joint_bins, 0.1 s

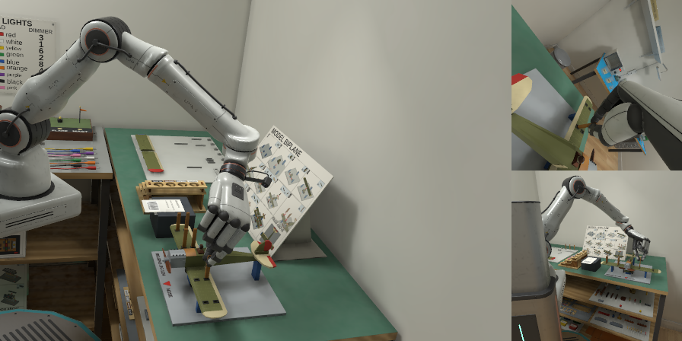R joints 59 33 90 -78 80 58, 203 -602 128, -42 13 -90, -50 -86 11, 0, tips 22 56 176, 24 76 178, 9 64 89, -15 61 79, -31 60 72. Torso joints 485. Base. Camera -599 -1291 793, 74 56 -38, 64 -75 16

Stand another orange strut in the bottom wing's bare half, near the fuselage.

128 128 128 128 128 128 0 128 128 128 128 128 128 128 128 128 128 128 128 128 128 128 128 128 128 128
